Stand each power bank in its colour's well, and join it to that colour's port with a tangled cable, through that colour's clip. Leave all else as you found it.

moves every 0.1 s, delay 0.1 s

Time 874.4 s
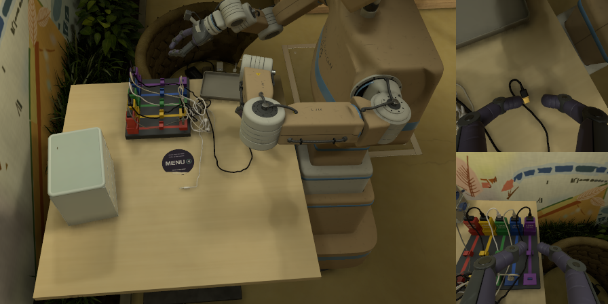C555 R457737511419559499498500600014t500485646i500515647e537745553 L523767459511597522591499459024t500521630i500480630e519684393

hold
hold
hold
hold
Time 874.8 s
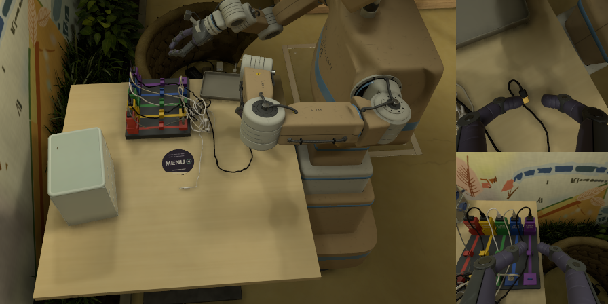C555 R457737511419559499498500600014t500485646i500515647e537745553 L523767459511597522591499459024t500521630i500480630e519684393

hold
hold
Rt500494502i500506502
Rt500477506i500523505
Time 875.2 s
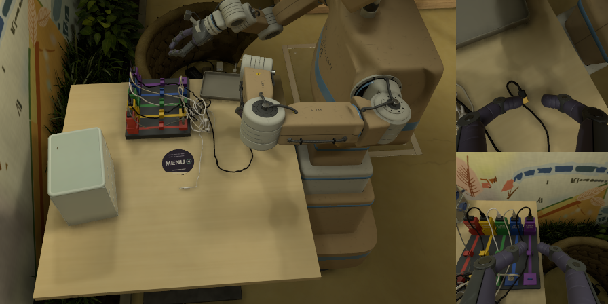C555 R457737511419559499498500600014t500485646i500515647e537745553 L523767459511597522591499459024t500521630i500480630e519684393

Rt500457504i500544503
Rt500451498i500550498
Rt500465495i500538495
Rt500481495
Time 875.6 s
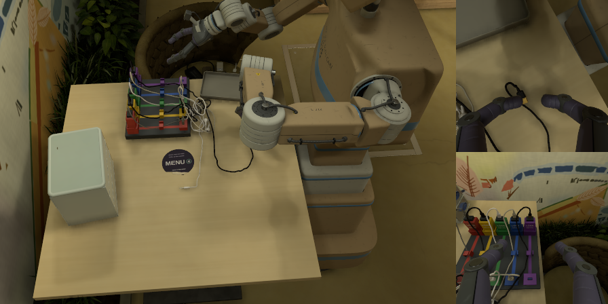C555 R457737511419559499498500600076t500452652i500545652e537745553 L523767459511597522591499459024t500521630i500480630e519684393

hold
Rt500498499
hold
hold
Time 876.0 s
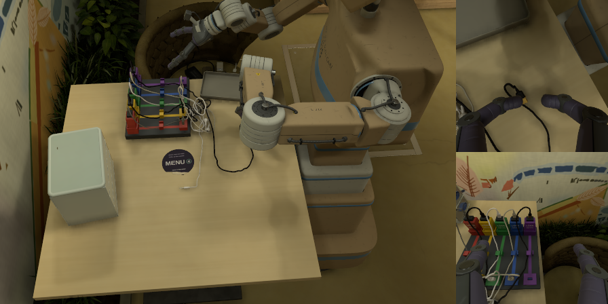C555 R457737511419559499498500600126t500426646i500573647e537745553 L523767459511597522591499459024t500521630i500480630e519684393

Rt500506500i500489500
Rt500512503i500476502
Rt500533507i500456502
Rt500535505i500457499
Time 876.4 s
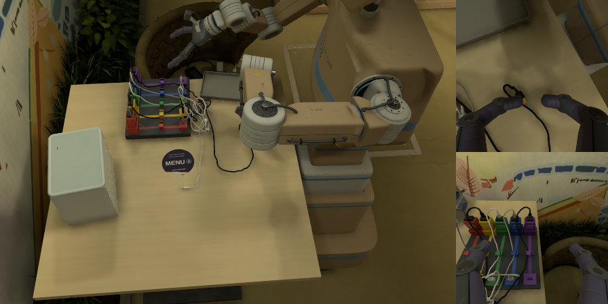C555 R457737511419559499498500600114t500432647i500562648e537745553 L523767459511597522591499459024t500521630i500480630e519684393

Rt500528502
Rt500516498
Rt500512496
Rt500512494
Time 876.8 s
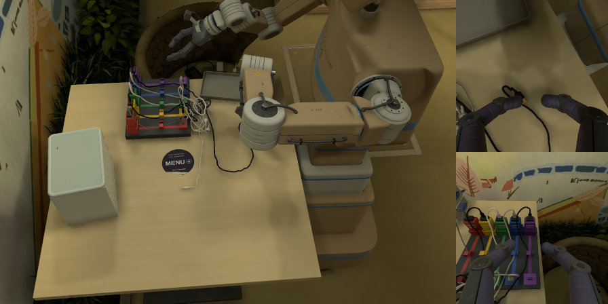C555 R457737511419559499498500600037t500468652i500521647e537745553 L523767459511597522591499459024t500521630i500480630e519684393

hold
Rt500504498
hold
hold
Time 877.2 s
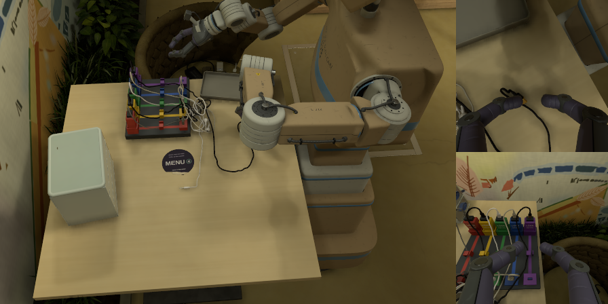C555 R457737511419559499498500600023t500480646i500520647e537745553 L523767459511597522591499459024t500521630i500480630e519684393

hold
hold
hold
hold
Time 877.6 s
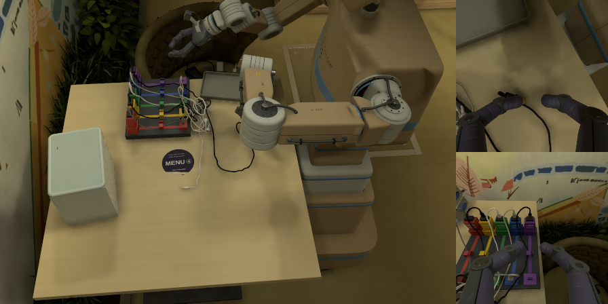C555 R457737511419559499498500600023t500480646i500520647e537745553 L523767459511597522591499459024t500521630i500480630e519684393

hold
hold
hold
hold
